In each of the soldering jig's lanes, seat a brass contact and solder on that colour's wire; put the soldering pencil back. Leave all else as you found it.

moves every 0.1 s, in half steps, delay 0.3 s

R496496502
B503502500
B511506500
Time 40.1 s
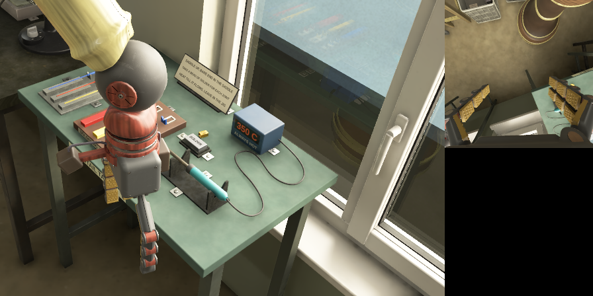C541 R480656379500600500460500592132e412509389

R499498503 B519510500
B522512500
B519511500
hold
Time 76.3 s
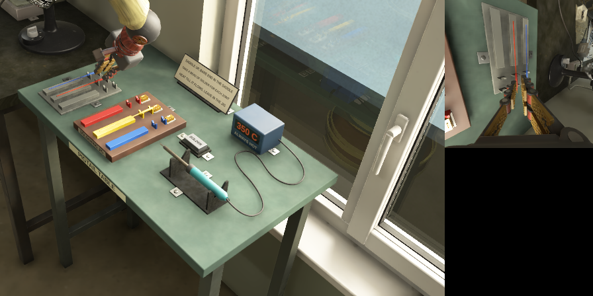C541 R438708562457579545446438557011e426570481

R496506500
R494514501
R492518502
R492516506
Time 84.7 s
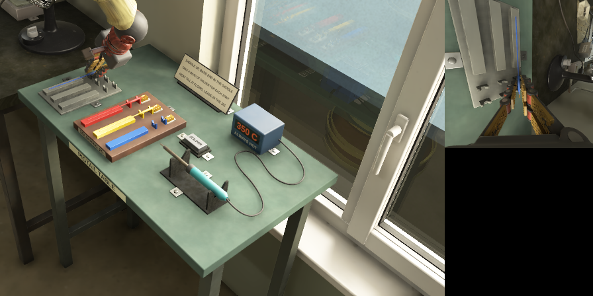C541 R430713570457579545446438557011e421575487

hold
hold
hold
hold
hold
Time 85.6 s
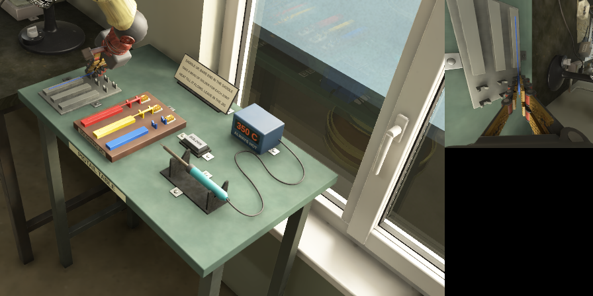C541 R430713571458579545447438558005e421576487

R497486499
R497470499
R499452498
R502444490
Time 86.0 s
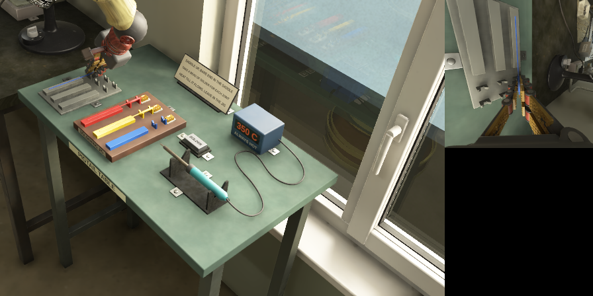C541 R430713571458579545446438558005e421576487

R522450471
R542466450
R564482431
R572492420500498500500
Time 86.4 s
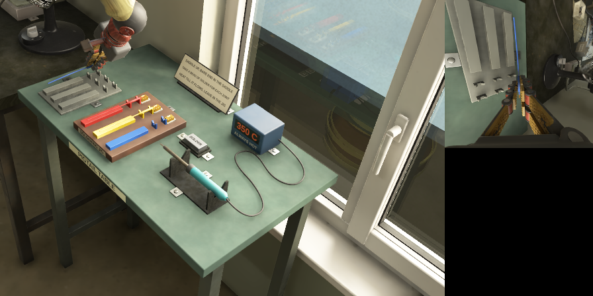C541 R430706570458579545446438558005e420569486

R576494415
R576496414
R576496414
R576496414
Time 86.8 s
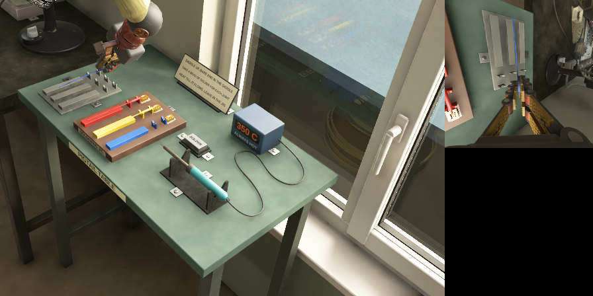C541 R442702558458579545446438557005e427565478

R576496415
R578498415
R576500415
R573502417
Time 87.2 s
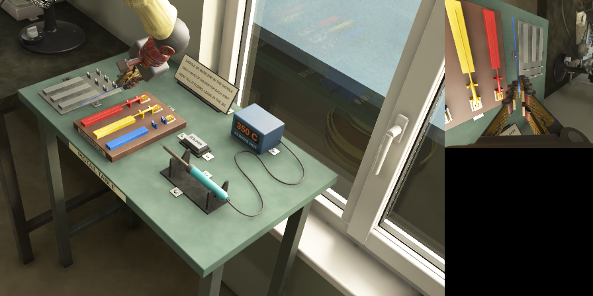C541 R458702541458578545446438557005e437564468

R563508429
R549514445
R526520467
R509520487
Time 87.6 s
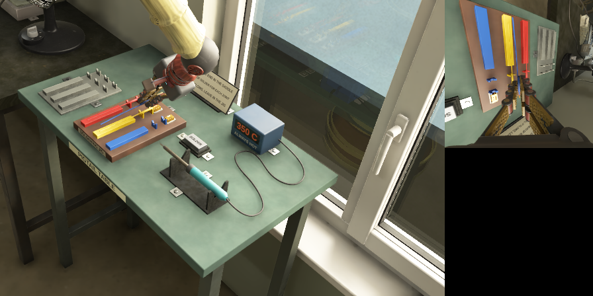C541 R474702524457578545446438557005e446567457

R498512496
hold
hold
hold
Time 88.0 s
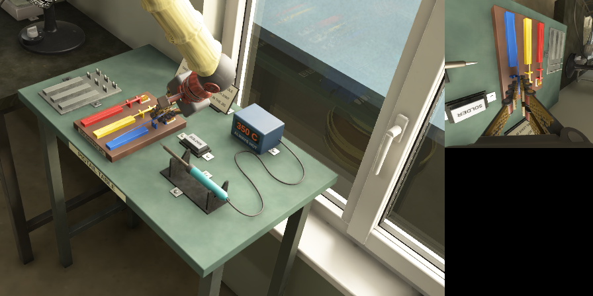C541 R481706516457578545446438557005e450572453

R500502496
R501508497
R499510498
R497508499
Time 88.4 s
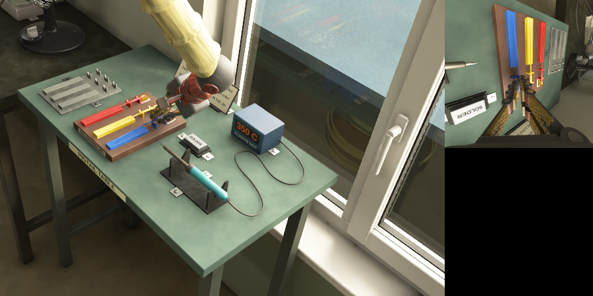C541 R481707516458579545446438557005e450572453

R496502497
hold
hold
hold
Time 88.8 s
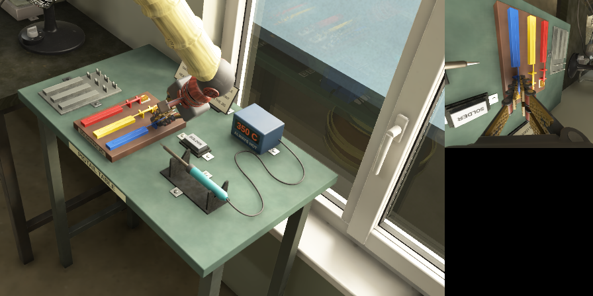C541 R481709516458579545446438557005e451574453

R499496498500500500510
R499496498500500500504
hold
R498496496
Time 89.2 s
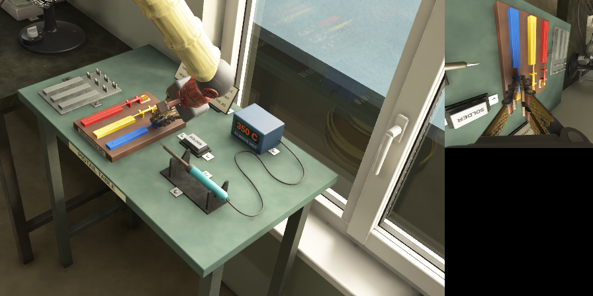C541 R481709516458579545446438557005e451574453

hold
hold
hold
hold
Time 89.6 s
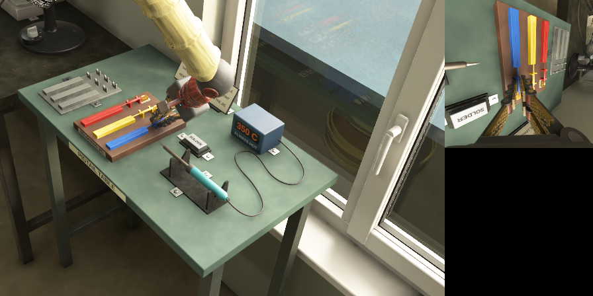C541 R481709516458579545446438557010e451574453

R503486492
R507472488
R509450487
R505440488500502500500
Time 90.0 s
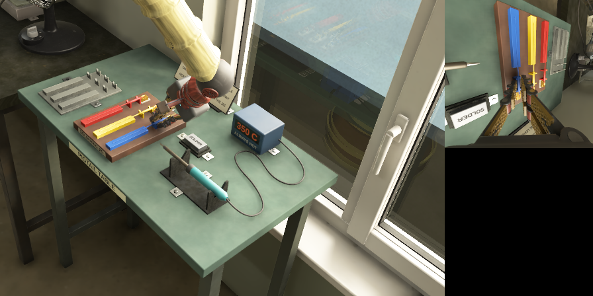C541 R481709516458579545446438557010e451574453

R510444484495510503500
R513464471489520510532
R523480455485532514500
R527490442479540517500
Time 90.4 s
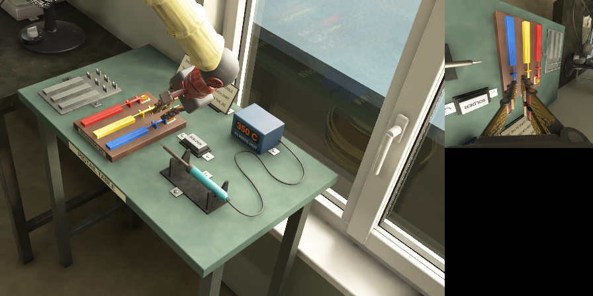C541 R483700514458579545447439558010e450567451

R531494436476546519500
R530496434474548520500
R530496434474548520500
R530496434476548519500
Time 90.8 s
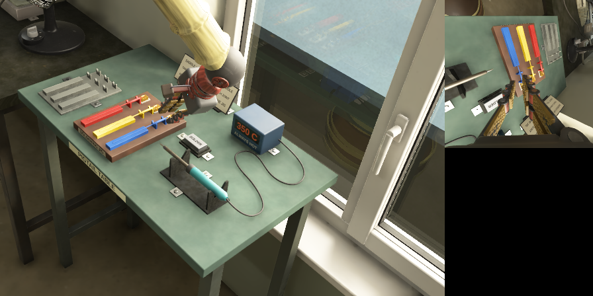C541 R488697505461581545469443576020e451562446

R531496436476548519500
R532498433474548520500
R530498434475548521500
R530498434475548521500
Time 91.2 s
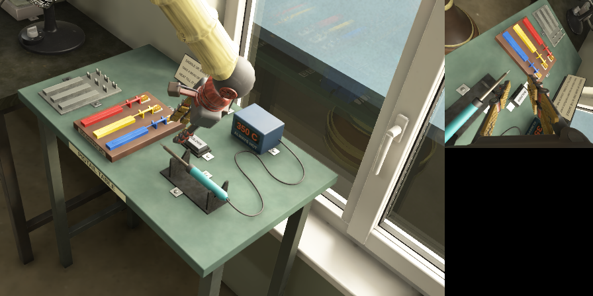C541 R494697491465583543506456590042e453559439

R530498434474548520500
R531498436474548520500
R529496441477544516500
R523496448478538515500
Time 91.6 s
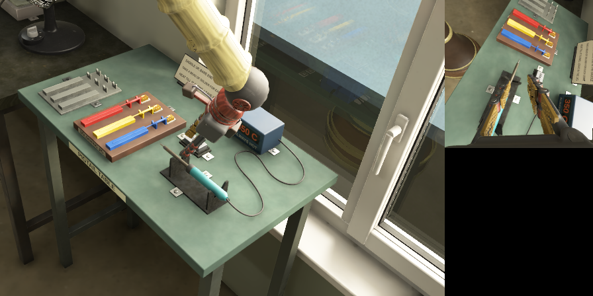C541 R501697478467586539542477587042e456559433

R516496461484528512500
R510496475490518507500
R503498487495510503500
R498496496
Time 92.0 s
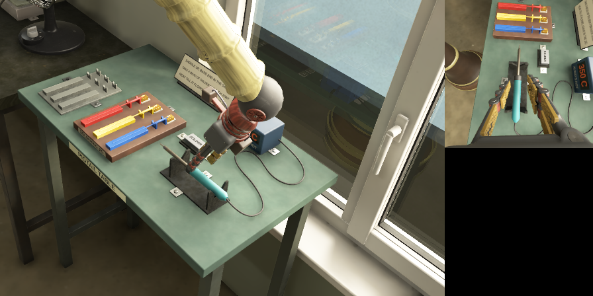C541 R507697466468588535569496573042e459559427

hold
hold
hold
hold
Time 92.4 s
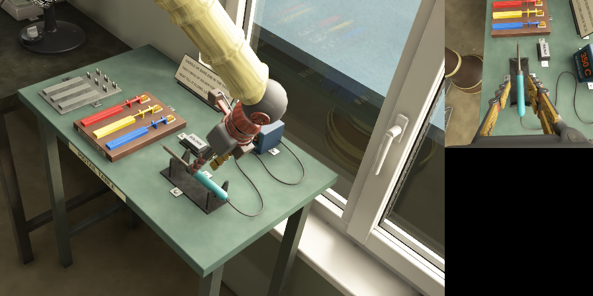C541 R508697464468588534573501568042e459559426

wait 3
R498508501
R498520501502498499489
R497538504
R499546503
R498542501
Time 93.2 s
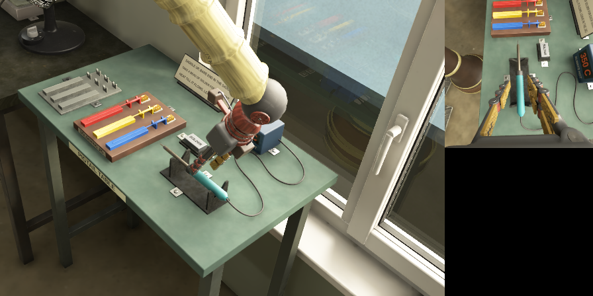C541 R508697464468588534573500568042e459560426

R497528499
R497510499
hold
hold
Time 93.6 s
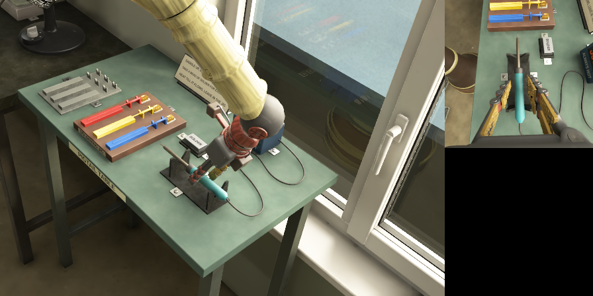C541 R508707465467588534572500569036e462567427

hold
hold
hold
R499496498500500500469
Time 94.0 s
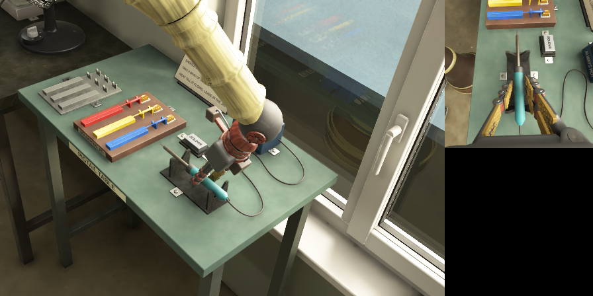C541 R508708465468588534572500569031e462568427

hold
hold
hold
hold
hold
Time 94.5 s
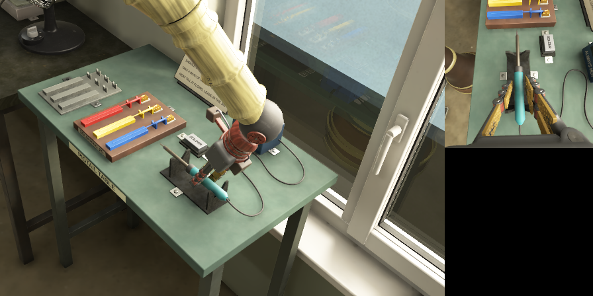C541 R508708465468588534572500569031e462568427

hold
hold
hold
hold
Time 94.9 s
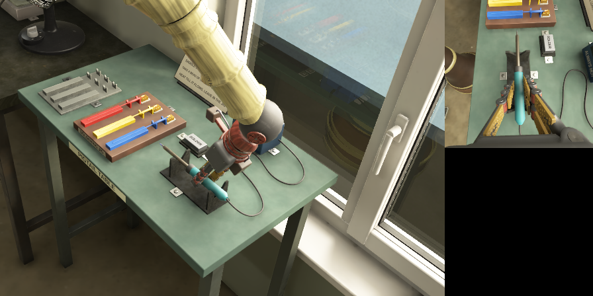C541 R508708465468588534572500569021e462568427

hold
hold
R497484499
R498468501499500498500
R504448504496500496500
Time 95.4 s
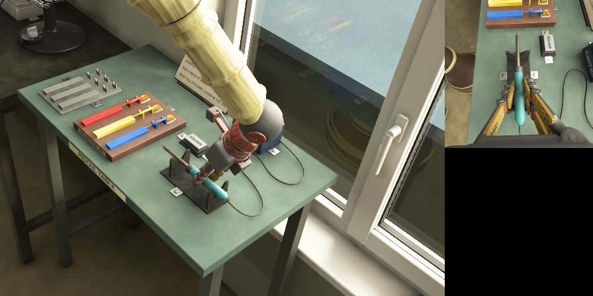C541 R508708465468588534572500569021e462568427

R510436511489500492500
R519436520483500484500
R525446528476500478500
R528458533472500476500
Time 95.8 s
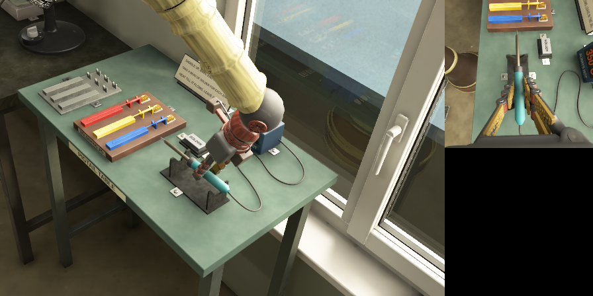C541 R509701465470590533573500569021e460563427

R529462537472500474500
R526464539472500474500
R522464540472500474500
R519468542472500476500
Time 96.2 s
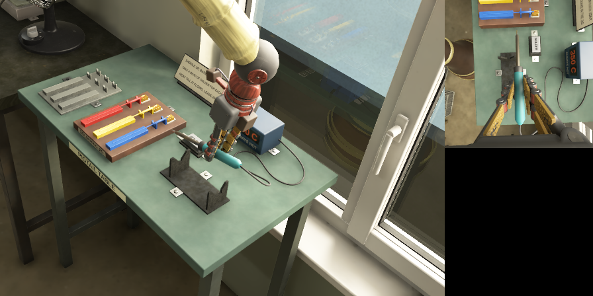C541 R515692471484597517573500569021e454552434

R519474542474500475500
R516490537479500479500
R511504528485500483500
R504518512491500491500
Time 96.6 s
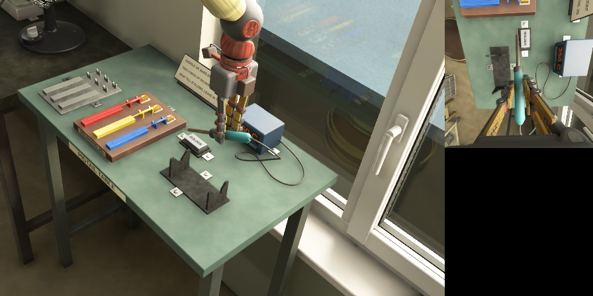C541 R520685480502600497573501569021e447546446

R501518502
R498510496499500498500
hold
hold
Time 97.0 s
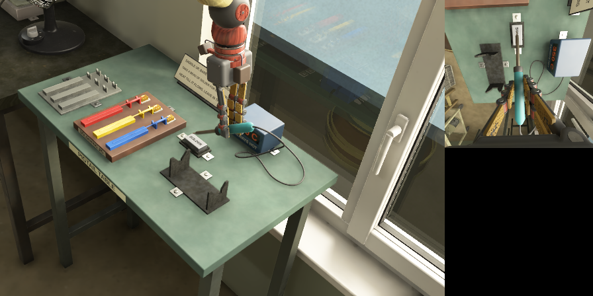C541 R522687485512599487573500569021e445549454

hold
hold
hold
R500496496
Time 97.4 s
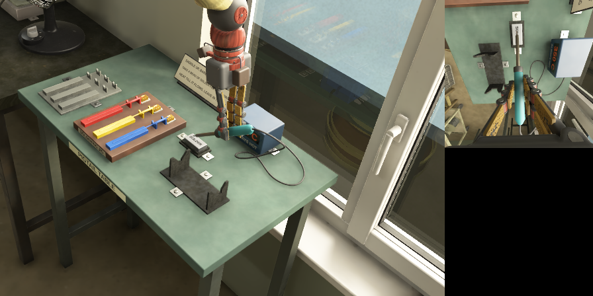C541 R522688485512598487573500569021e445550454

hold
R500496496
hold
hold
hold
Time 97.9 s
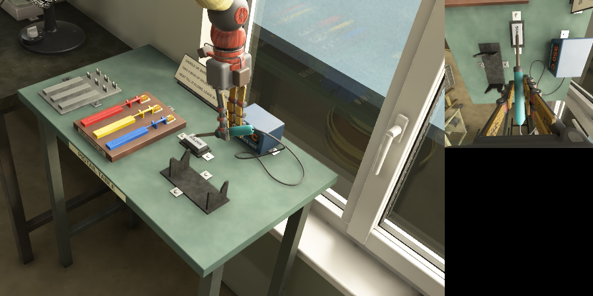C541 R522689485512598487573500569021e445550454

R498502496
R498506496
R498508496
R499504498
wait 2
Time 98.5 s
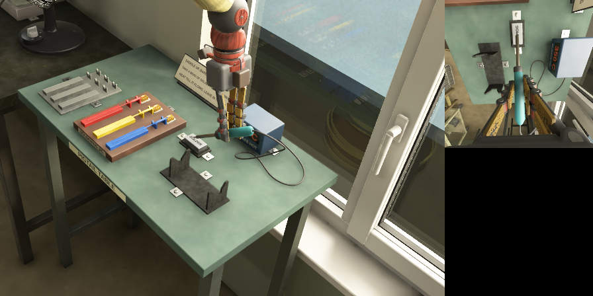C541 R522690485512598487573500569021e445551454

hold
hold
hold
hold
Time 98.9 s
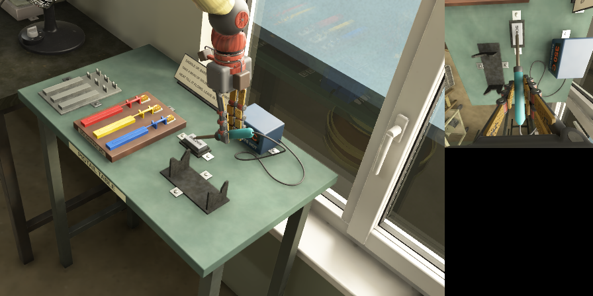C541 R522690485512599488573500569021e446551454

hold
hold
hold
R497486499
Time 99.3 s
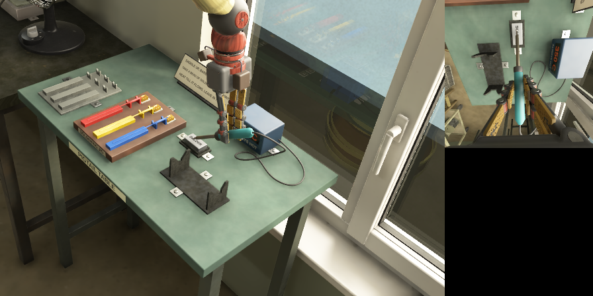C541 R522690485512599488572500569021e446551454

R493472504
R478458522
R458456541
R439466561
R427484574
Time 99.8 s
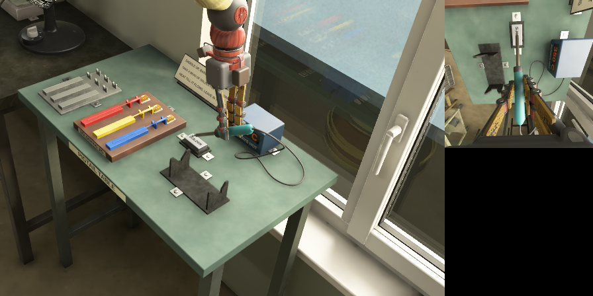C541 R521687486512598487573500569021e445550454

R424494580
R422498581
R424496582
R426496577
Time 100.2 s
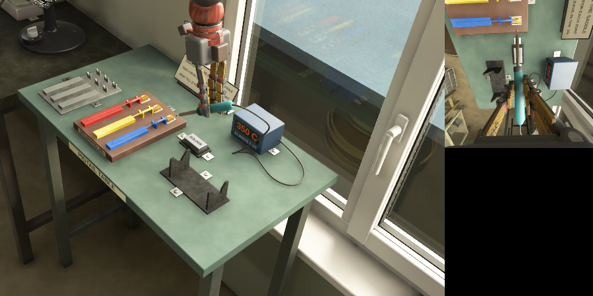C541 R508683499513598487573500569021e437544460

R434500566
R448506553
R469512531
R486514512
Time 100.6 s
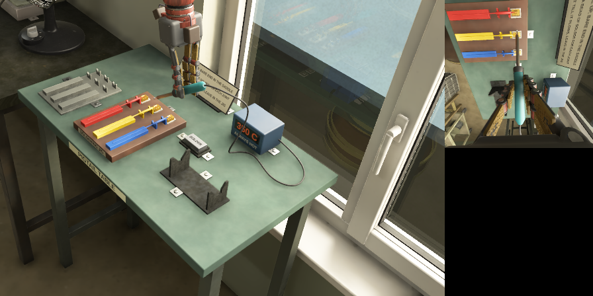C541 R493683516513598487573500569021e429544469

hold
hold
hold
hold
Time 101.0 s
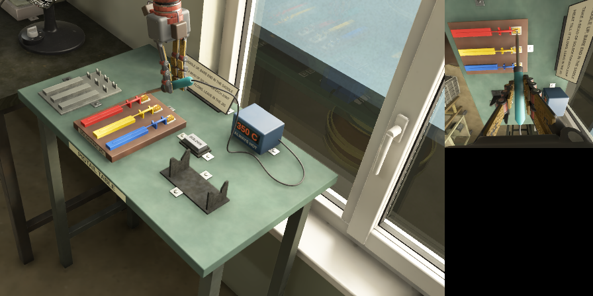C541 R487686522512598487573500569021e426546474

hold
R499498498
R501500497
R500502496
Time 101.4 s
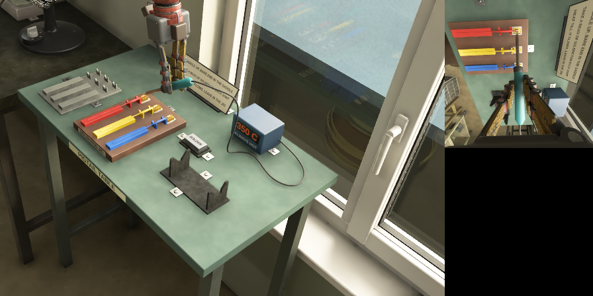C541 R487686522512598487573500569021e426546474

R500504496
R498504496
R499502498
hold
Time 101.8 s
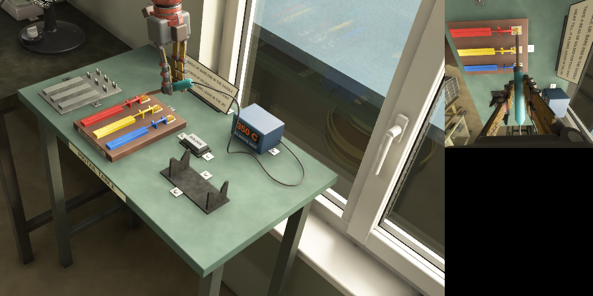C541 R487687522512598487573500569021e426546475

R499498498
hold
hold
hold
hold
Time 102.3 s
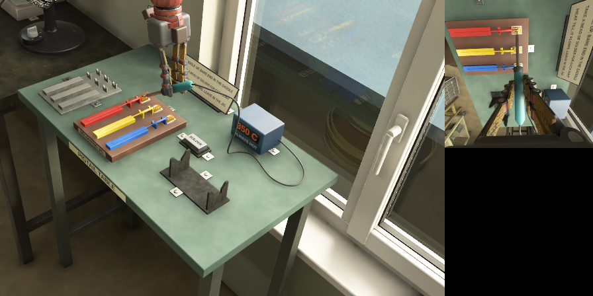C541 R487688522512598487572500569021e426547475

hold
hold
hold
hold
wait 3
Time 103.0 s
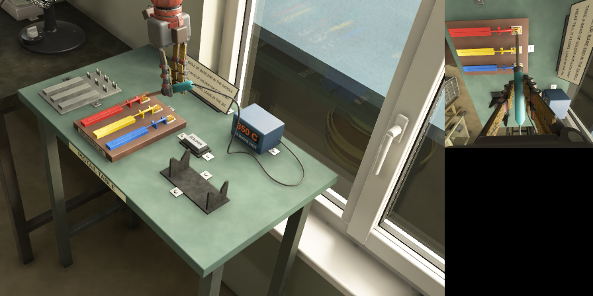C541 R487688522512598487572500569021e426547475

hold
hold
hold
hold
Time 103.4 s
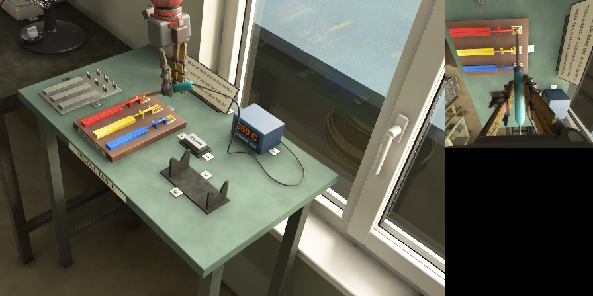C541 R487688522512598487572500569021e426547475

hold
R500486496
R505476491
R522470473
R540474451
R558482431
R567488422
R571494418
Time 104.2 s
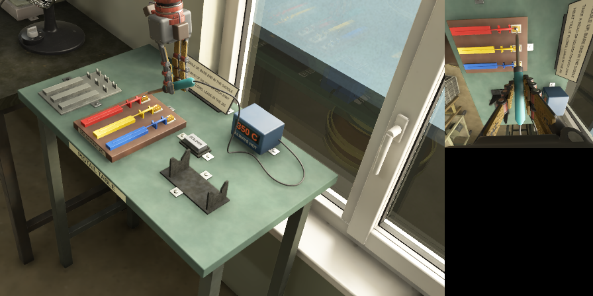C541 R489685521513598487572500569021e426545473

R570496421
R569496419
R567498420
R562506427
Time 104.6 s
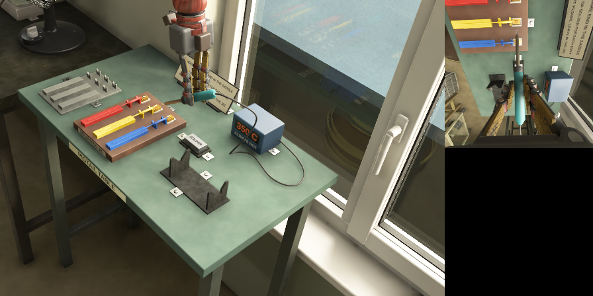C541 R503683506512599488573500569021e433544465

R552518439
R534526461
R516528479
R503522492
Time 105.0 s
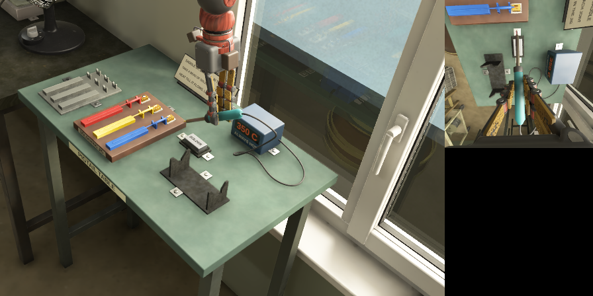C541 R517684490512599488573500569021e441546456

R498512496
R496504497
R498500496
hold
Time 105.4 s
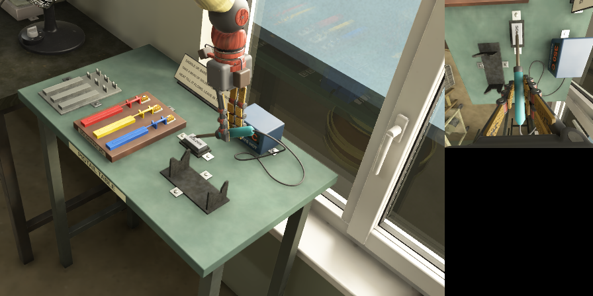C541 R522690485512598487573500569021e445551454

hold
hold
hold
hold
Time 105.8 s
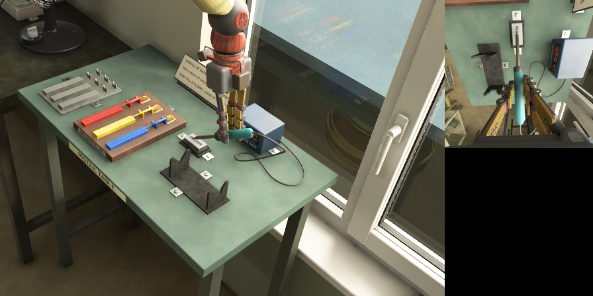C541 R522691485512599488573500569021e446552454

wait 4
R497486499
R493472504
R478458520
R460454537
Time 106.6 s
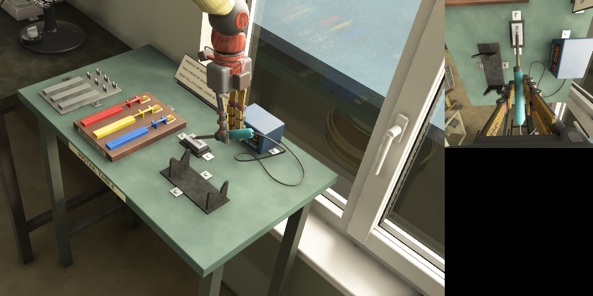C541 R522691485511599488573500569021e446552454

R444466559
R433482571
R426496577
R431498577
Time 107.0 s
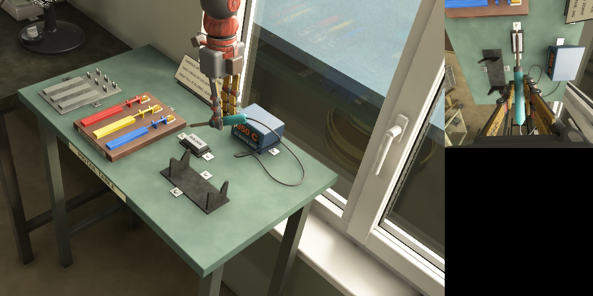C541 R517683491513598487573500569021e441546456

R440502563
R452506548
R470510526
R485512510
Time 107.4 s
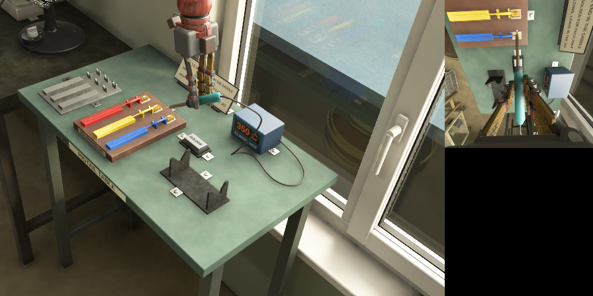C541 R502683507513598487573500569021e434544464

R496508500
hold
hold
hold
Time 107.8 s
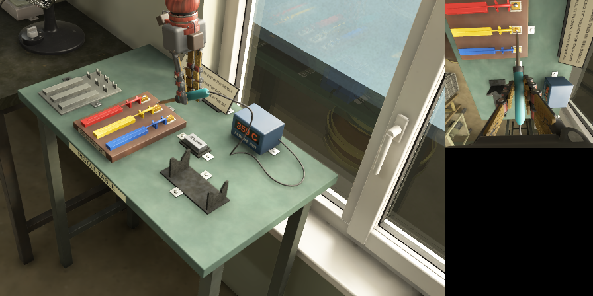C541 R497686512512598487573500569021e431546469

hold
R499500498
R499504498
R499506498
R498504496
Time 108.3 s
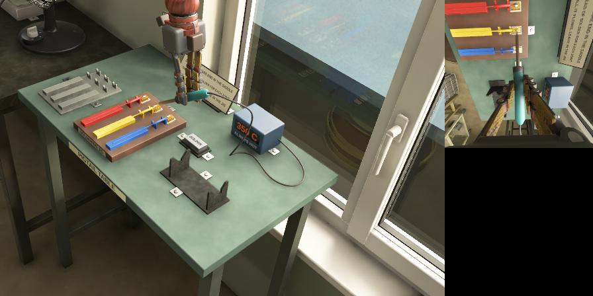C541 R497686512512598487573500569021e431546469

R498500496
hold
hold
hold
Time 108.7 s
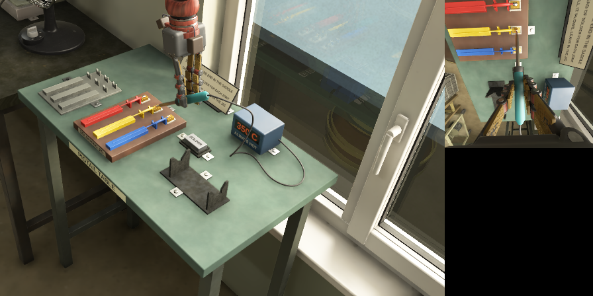C541 R497688512512598487573500569021e431547469

hold
hold
hold
hold
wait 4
